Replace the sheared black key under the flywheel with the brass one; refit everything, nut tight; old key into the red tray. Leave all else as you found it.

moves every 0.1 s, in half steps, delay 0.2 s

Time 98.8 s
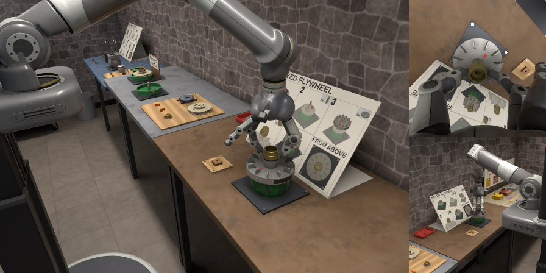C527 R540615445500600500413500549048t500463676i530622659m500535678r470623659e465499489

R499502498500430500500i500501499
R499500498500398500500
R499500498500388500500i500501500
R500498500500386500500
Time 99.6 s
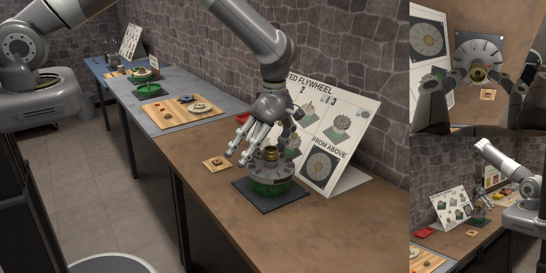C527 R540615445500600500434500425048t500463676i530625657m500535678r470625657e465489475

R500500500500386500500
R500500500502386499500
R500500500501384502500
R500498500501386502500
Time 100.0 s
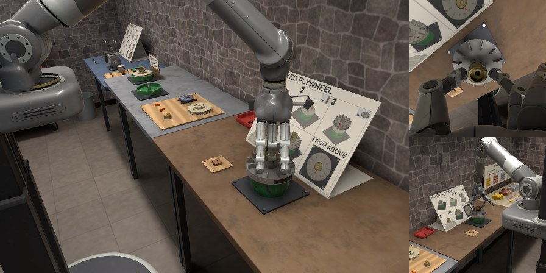C527 R540615445500600500518500402048t500463676i530625657m500535678r470625657e465484465

R500500500500386500500e498490448
R500500500500386500500
R500498500500386500500
R501498502500386500500
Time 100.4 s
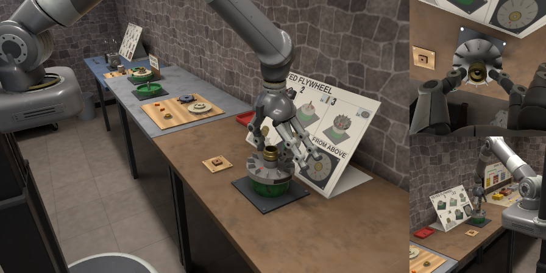C527 R540615445500600500588500452048t500463676i530625657m500535678r470625657e465482454

R500500500501386502500
R500500500501386502500
R500500500500388500500
R500500500500390500500
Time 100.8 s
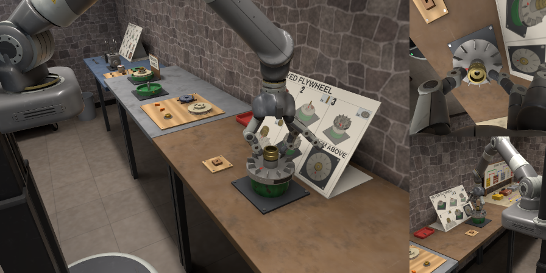C527 R540615445500600500596500528048t500463676i530625657m500535678r470625657e465482445

R498500501500392500500
R500500500500392500500
R499500498501392502500
R499500498501392502500
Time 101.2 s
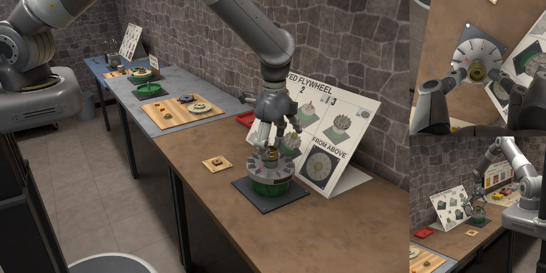C527 R540615445500600500531500595048t500463676i530625657m500535678r470625657e464483437

R500502500500394500500
R498500501500396500500
R499500503500396500500
R500500500500396500500e496518456
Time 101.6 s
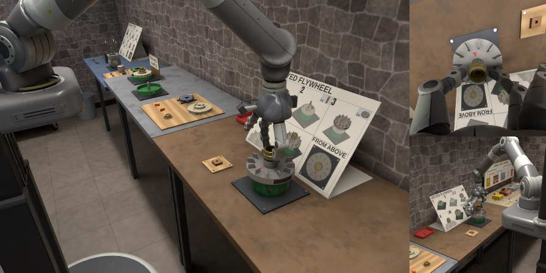C527 R540615445500600500451500587048t500463676i530625657m500535678r470625657e464485429

R499500498500408500500
R501500497502424499500t500501500m500499500e498514467
R501500502500450500500t500510500m500490500
R501502502500476500500t500503499i500499500m500495499r500499501
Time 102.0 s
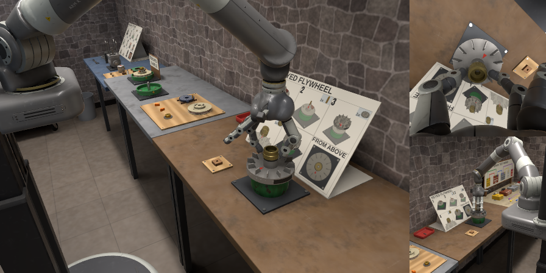C527 R540615445500600500406500534048t500463676i530625657m500535678r470625657e463488421

R500500500500492500500t500513497i500497503m500481495r500495504
Rt500520493i500494505m500468487r500493506
Rt500525491i500493506m500461483r500492506
Ri500490508r500492506
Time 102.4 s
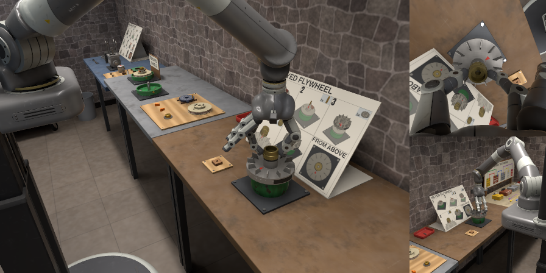C527 R540615445500600500403500523038t500469675i530624658m500530677r470622659e463489421

R500500500500502500500t500526491i500493506m500460483r500492506
R500500500500532500500i500495503r500492505
R500500500500572500500i500497502r500492505e503486530
R500500500500596500500i500495503r500492505
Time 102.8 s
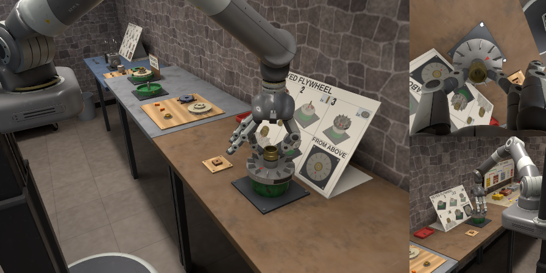C527 R540615445500600500405500533035t500470675i530610669m500528677r470611667e463489421

R500500500500604500500i500494504r500492505
R500500500500604500500t500526490i500496502r500492504
R500500500500604500500i500497501r500491504
R501500502500606500500
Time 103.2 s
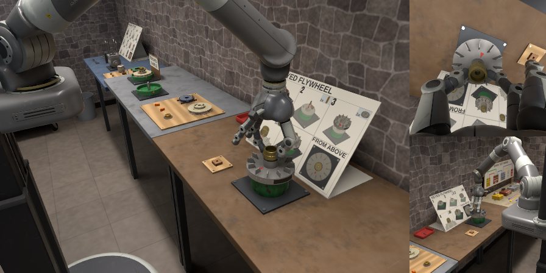C527 R540615445500600500446500584035t500470675i530605672m500529677r470603672e464485429

R501500502500608500500i500496502r500496502
R501500502498608501500i500494503
R501500502498608501500
R501500502500610500500
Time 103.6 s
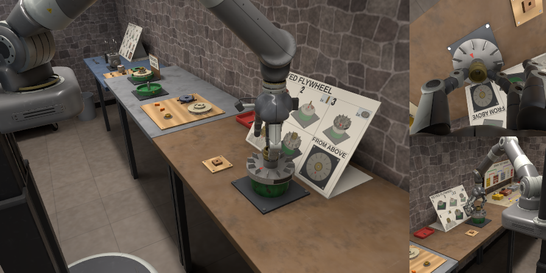C527 R540615445500600500536500593035t500470675i530600674m500528677r470595676e464483436

R500500500500610500500i500497501
R500500500500610500500
R501500502500610500500
R503500501498612501500
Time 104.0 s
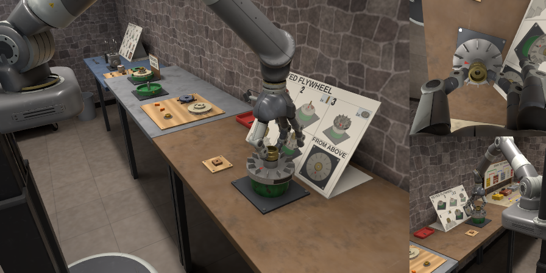C527 R540615445500600501590500544035t500470675i530596676m500528677r470595676e465482444

R503500501498614501500
R503500501500616500500
R500500500500616500500
R502500499500614500500
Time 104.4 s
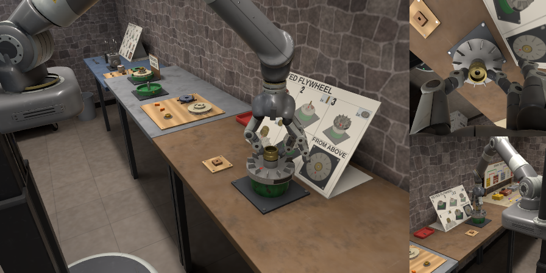C527 R540615445500600500591500459035t500470675i530595676m500528677r470595676e465483454

R503500501500614500500
R502500499500616500500
R502500499498616501500
R500500500498614501500
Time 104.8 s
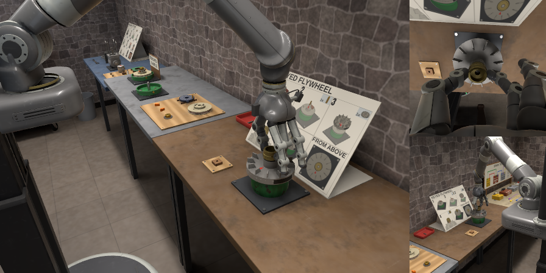C527 R540615445500600501525500403035t500470675i530595676m500528677r470595676e465484464

R502502499500614500500
R502502499500616500500
R502500499500616500500
R502500499500614500500
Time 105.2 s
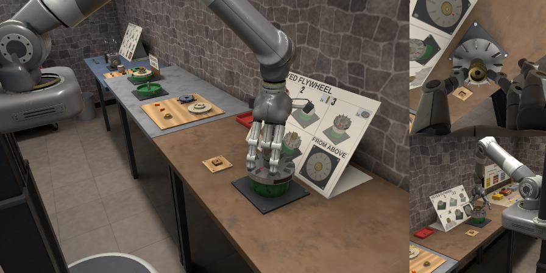C527 R540616445500600500440500420035t500470675i530595676m500528677r470595676e465489475

R500502500500614500500
R500500500500614500500
R500500500498600501500
R500502500498580501500t500523492i500499500m500464485
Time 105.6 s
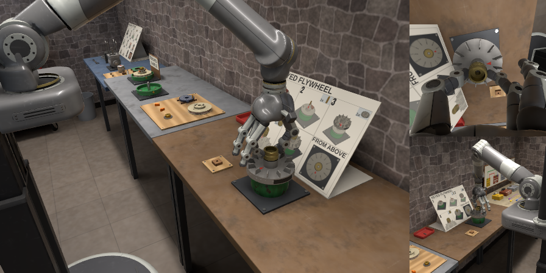C527 R540616445500600501400500496035t500470675i530595676m500528677r470595676e465495484

R500500500499552498500t500511497m500483495
R500500500499526498500t500499500i500501500m500500501
Rt500498500i500501500m500501500
Rt500497500m500502500
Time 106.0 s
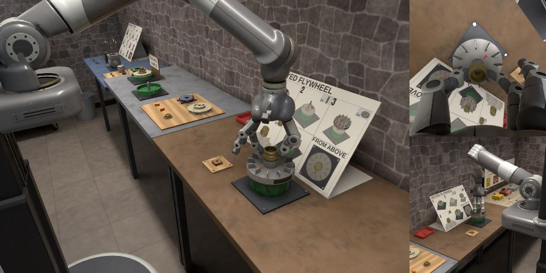C527 R540616445500600500412500547036t500469675i530594676m500529678r470595676e465499489

R500502500500500500500t500497499m500503499
Rt500497500
Rt500498500
R499500498i500511494r500511495
